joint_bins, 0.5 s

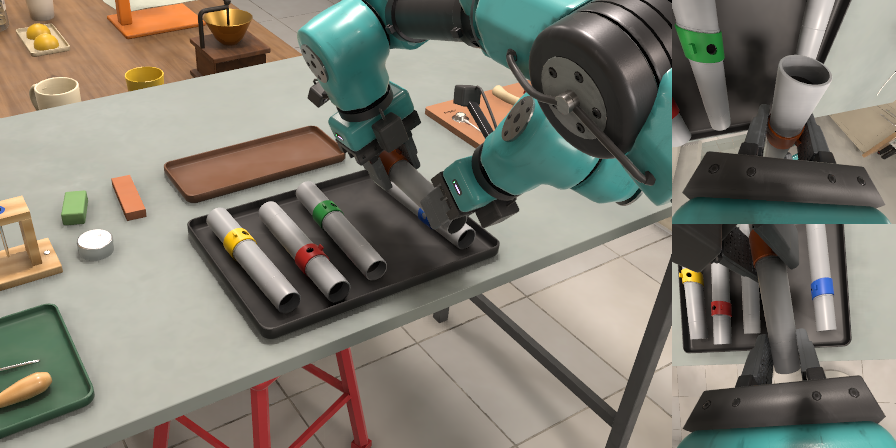R joints -23 39 124 -107 40 137, 618 -25 106, 61 -14 -78, -32 -95 -7, 31. L joints -23 62 56 5 75 0, 717 -59 109, -24 -33 -91, -35 -85 40, 35. Camera 275 678 616, 48 -66 -57, -80 -60 2

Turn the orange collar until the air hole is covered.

128 128 128 128 128 128 0 128 128 128 129 128 128 153
